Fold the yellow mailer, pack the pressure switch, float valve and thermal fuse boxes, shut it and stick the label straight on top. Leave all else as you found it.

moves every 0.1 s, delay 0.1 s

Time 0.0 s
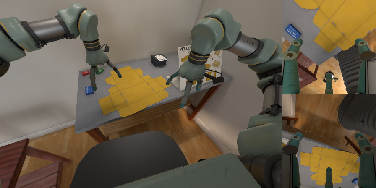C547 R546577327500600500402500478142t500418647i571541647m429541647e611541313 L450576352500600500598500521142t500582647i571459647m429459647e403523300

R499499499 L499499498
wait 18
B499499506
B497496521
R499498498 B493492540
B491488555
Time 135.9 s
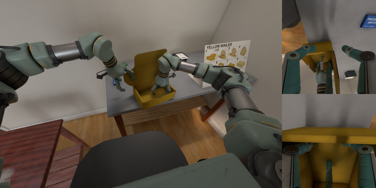C547 R533621372500600507491507401077t500454647i541524647m460523647e591563328 L477590359528594521426507567077t500547646i540477646m459477647e403534304

L524500493502498499500
L518502481503497499500
Rm503502500 L516504473504496499500
L519504473504494499500
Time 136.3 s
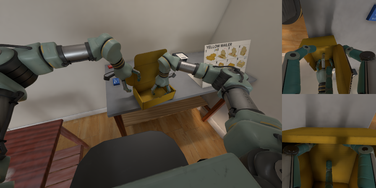C547 R532621372500600507491507401077t500454647i541523646m460523647e591563328 L485590356528593524424506565078t500547646i540477646m459477647e408534306

L526503479505493498500t500499500
Ri490498501 L530502485505493497500
L534501493507493494500t500495500
Rm502502501 L534499500508494492500
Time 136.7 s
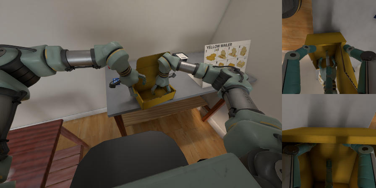C547 R533621372500600507491507401077t500454647i541523646m460523646e591563328 L493592350527591532419504559080t500550647i540477646m459477647e411534307

L532497508509495490500t500494500
L529496515508496490500t500494500
L525496521508496490500
L521496526508497490500t500495500
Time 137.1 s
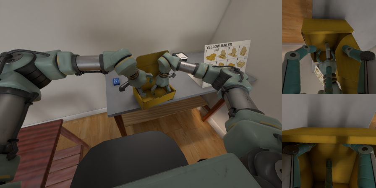C547 R533621372500600507491507401077t500454647i541523646m460523646e591563328 L504591353535584542416508554078t500547647i540477646m459477647e415538310

L514497530508497491500t500496499
L508498530507498491500
L503498522
Lt500501500
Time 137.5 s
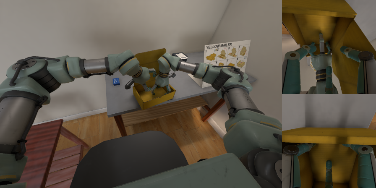C547 R533621372500600507491507401077t500454647i540523646m459523647e590563328 L509590363542576550415512551074t500542646i540477646m459477647e418544311

L499499503501500499500t500503501
Rm503502501 Lt500504501
Ri491497501 Lt500504501
L498500502t500504500
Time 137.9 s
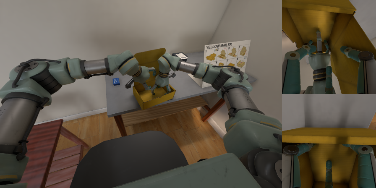C547 R533621372500600507491507401077t500454647i540523647m459523647e590563328 L510589364543574551415513551075t500543646i540477646m459477647e418546311

L496500512501500499500t500505500
L494500521
Ri491497500 L494500520t500505500
Rm504502500 L498500509
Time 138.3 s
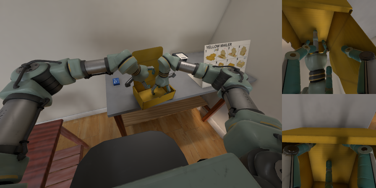C547 R533621372500600507491507401077t500454647i540523647m459523647e590563328 L508590369543574552415514551076t500545646i540477646m459477647e418547312

L503500489499500501500t500504501e502492500
L507500473498501503500e503488500
L509500463497501505500
L510501460497501504500
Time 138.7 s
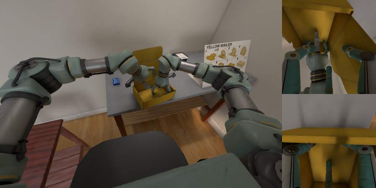C547 R533621372500600507491507401077t500454647i540523646m459523646e591563328 L509590365542575551415513551079t500548647i540477646m459477647e418545311

L512501460
L512502462t500499500
L509501473t500498500
hold
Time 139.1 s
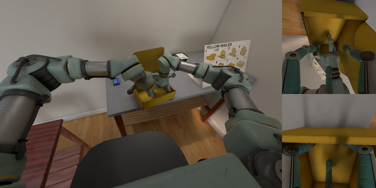C547 R533621372500600507491507401077t500454647i540523646m459523646e590563328 L513590351540577549415511552079t500549647i540477646m459477647e420542312

Ri492497501m505502501 Lt500498499
L500500500500500499500
hold
hold
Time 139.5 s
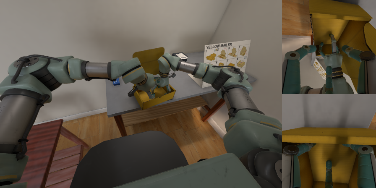C547 R533621372500600507491507401077t500454647i540523646m460523647e590563328 L514591349541577549415512552077t500547646i540477646m459477647e421542312

hold
hold
R501491499
R502471499
R504449501 L499499499
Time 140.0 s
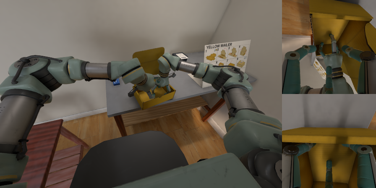C547 R533620371500600507492507401073t500454647i536522647m462525647e590562328 L514591349541577549415512552077t500547646i540477646m459477647e420542311

R507436501i504501500m498499500
R514439504500498503500i507502500m496498500
R523448508498495506500i507503499m496498499 L499498498500500501500
R537462516497491511500 L501501500495499506500
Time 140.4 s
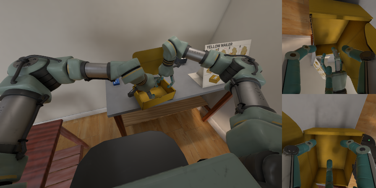C547 R536600372498600508493508401074t500454647i537522647m461524647e593552327 L514591348541577549415512552077t500547646i540477646m459477647e420542311

R547473521496488514500 L503503502489498511500
R554480524495486516500 L504503502485497515500
R553483525495486517500 L503504501484497516500
R542486526495490515500 L500507503485499516500
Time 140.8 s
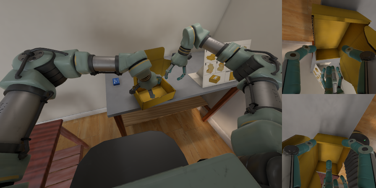C547 R554590380478598500508501400077t500454647i540523646m460523646e601546321 L514592349527589538412506548077t500547646i540477646m459477647e430536312

R525490529495496513500 L497512506485500516500
R501497534494504508500 L494520511485503516500
R484503536494511504500 L490527515485504516500
R481504526495510501500 L488534517486506515500
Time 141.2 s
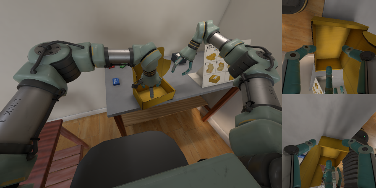C547 R558589392466594493507495400077t500454647i540523646m460523646e591544327 L512599352509597521413497550077t500547646i540477646m459477647e442534313

R488502512498507500500 L486537516488506513500
L485541512490506511500
L485543507493505508500
L488537503496504505500
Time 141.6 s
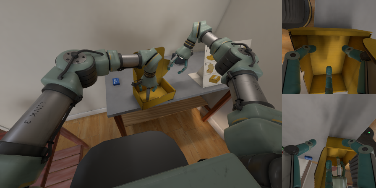C547 R556590395465593493502493400077t500454647i540523646m460523646e585544329 L508611357497600508417493555077t500547646i540477646m459477647e451539313

L492528502
L496519500
L499515499
L500509498
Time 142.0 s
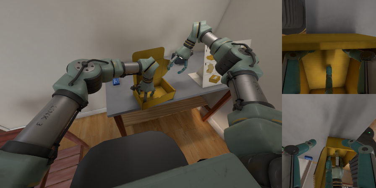C547 R555590395465594493501494400077t500454647i540523646m460523646e586544330 L506621358494600505419492558077t500547646i540477646m459477647e453547314

hold
R499500499 L499508499
L499508499i500498502
Li500498502
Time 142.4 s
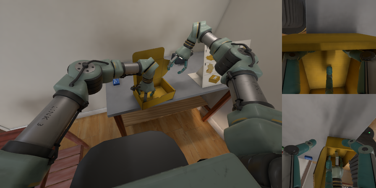C547 R555590396465594494501494400077t500454647i540523646m460523646e585544330 L506622358495600505419493558077t500547646i540478645m459478646e453548314

Lm501498501
Li500498503
Li500497503
R499499498 Lm501498501
hold
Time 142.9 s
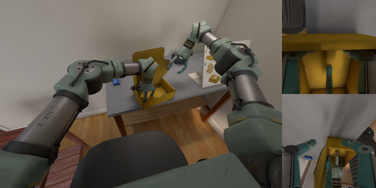C547 R555590396465594493501494400077t500454647i540523646m460523646e585544330 L506621358495600505419493558077t500547646i540478646m459477646e453548314

Lm501498501
hold
hold
R489500494 Li501497502
R478501490 Li501496502
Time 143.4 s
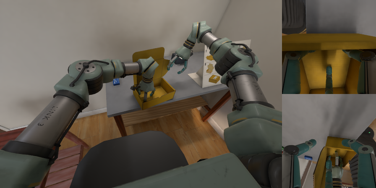C547 R555590396465594493501494400077t500454647i540523646m460523646e585544330 L506621358495600504419493558077t500547646i540478646m459477647e454548314

R471502485
R475501483
R489500479500502501500 Lm501497500
R503500474500503502500
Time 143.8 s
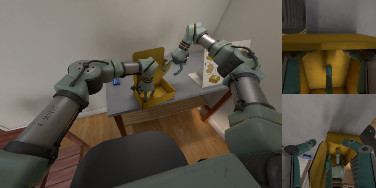C547 R547590391466594494501494400077t500454647i540523646m460523646e588546329 L506621358495600504419493558077t500547646i540477646m460477647e454548314

R510502469501505503500
R508502466502506504500
R500502465502507505500 Lm502498501
R492501466501507507500
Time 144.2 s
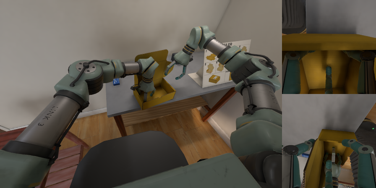C547 R549591381462593498495496400079t500451647i540523646m460523646e601550322 L506621358495600504419493558078t500547646i540477646m460476646e454548314

R483500469500506509500t500504499
R477499473499505511500t500505499 Lm501500501
R472497479498505513500t500506499 Li501496503
R470496485497504513500 Li501495502
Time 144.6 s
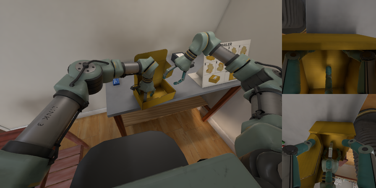C547 R543591371453588502488495401079t500451646i540523646m460523646e610556315 L505621358495600504419493558078t500547646i541477646m460476647e453548314

R467495493497504513500t500505500e495520502
R466496500497503513500t500505500e489520507
R466498507497503512500e485518510 Lm501501500
R469499514498503511500
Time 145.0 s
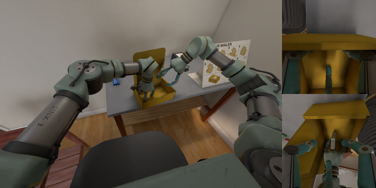C547 R532590369440580502484490402076t500456646i540523646m460523646e609562315 L505621359495600504419493558078t500547646i540477647m460476647e453548314

R473499520498502508500
R477500523499501506500t500499500 Lm501501500
R485500517t500498500 Lm501502500
R493500507t500496500
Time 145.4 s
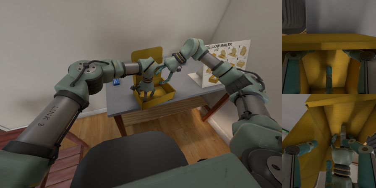C547 R523590376432574501483486403074t500458646i540523646m460523646e603566319 L506621359495600504419493558077t500547646i540477647m459477647e454548314

R506499491501499498500t500495501
R516499478502499495500t500494501
R523499469502499494500t500494501
R524499466501499495500
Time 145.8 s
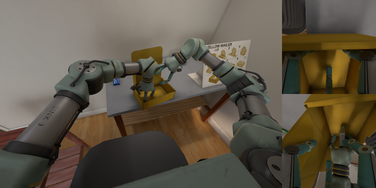C547 R525590373434575502483487402076t500455647i540523646m460523646e604566319 L506621358495600504419493558077t500547646i540477647m459477647e454548314

R522500465
R520500466500499500500 Lm502500500
R513501476
Rt500501500 Li503494501
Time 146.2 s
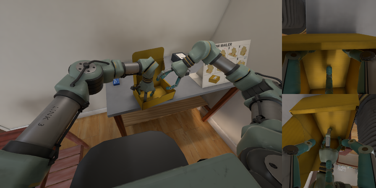C547 R533590361436577502483489402078t500452647i540523646m460523646e614565310 L506621358495600504419493558077t500547646i540477647m459477646e454548314

Rt500502500
R499499499
Lm502500501
Lm502500501
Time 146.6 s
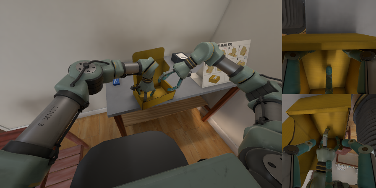C547 R534591359436577502484489402077t500453647i540523646m460523646e616565308 L506622359495600504419493558077t500547646i540477646m460477646e454548314

hold
Li502495502
R502496499t500507494i494496494m507497494 L499500496
R509490497501498501500t500511490i490494489m511494489 L498483493
R515483494502496501500t500512488i488493487m512493487 L502465490503499500500
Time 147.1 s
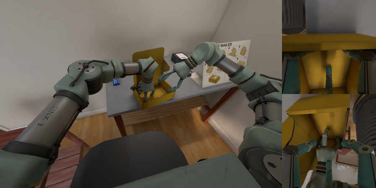C547 R535590359436577501484489402064t500460642i534520641m466520641e617564307 L505621358494600504419493558078t500547646i540474647m461477647e453547314

R519478491502494502500t500513491i490494491m510494491 L512448491507496496500i502499501m500500499
R515477491502494501500i496498496m503498496 L519446490510494491500i499503499
R507479493501495501500i497498499m503498499 L519453487513493487500i498504499m498500500
R498481496500495500500t500501502i497498499m503498499 L513460482514493485500
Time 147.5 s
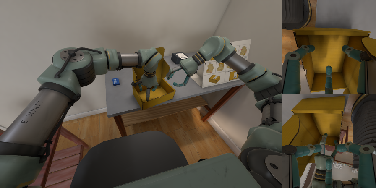C547 R540583356434576499490491401043t500472633i526515633m474515633e619562304 L510606355500599512416493554078t500547646i542474648m461477646e450538313

R492482498500496500500t500499504i489493494m512493494 L508464478514494484500i499502499
R491481498500496499500t500494503i499499500m501499500 L498466473511497487500
R493481497500496499500t500501497m499501501 L482470465506503494500
R493481496500496499500 L466473458502508500500
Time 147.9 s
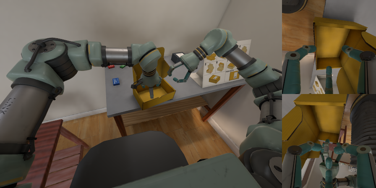C547 R538577356435576495496490401037t500469636i522512631m479512632e617558307 L511592346516594529413500549077t500547646i540477647m459477647e434530311

R493482497501496500500 L457475455499511504500
R493482497501497499500 L451479457497512505500
R493482497500497499500 L446486464496512505500
R490483496501494500500 L440493470496511505500
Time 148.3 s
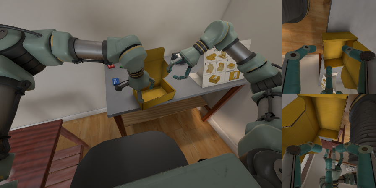C547 R536571355436576493500491400038t500473632i524513633m477513633e614556310 L495585332515596525420497560077t500547646i540477646m459477647e417523306

R485485493502488500500 L437497474495510504500
R480487491504482501500 L436498475495510505500
R477489489505479501500 L436499475495510504500
R476489489505478501500 L436499475496510505500
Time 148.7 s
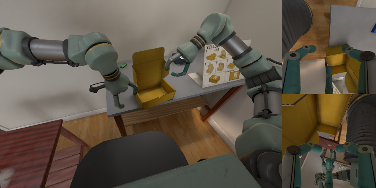C547 R532567353437576486514494401038t500473632i524513633m477513633e611554314 L476584325513597520427496568077t500547646i540477646m459477647e402522299

R477490488505478500500 L437499475496510504500e451498461
R477489488505478500500 L437498475496510505500
R477489488505478501500 L437498475495510504500
R480490490504482501500 L437498475495510504500
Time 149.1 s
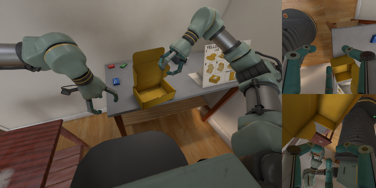C547 R524564349442577475540500408038t500473632i524513633m477513633e604551320 L454584317511598514436496577077t500547646i540477646m459477647e384522286

R487493494502489501500 L437498475495509504500
L437498476496509505500
R499498498500499500500 L437498476496510505500
L438498476496510505500
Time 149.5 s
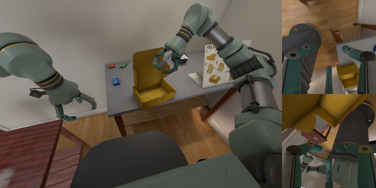C547 R520562347445578469552502415038t500473632i524513633m477513633e599548323 L430584308507600507447498585077t500547646i540477646m459477647e367524264

L438498475496510504500
R500499499 L438499475496510505500
L437499476496510505500
L447499480497508504500e489506462
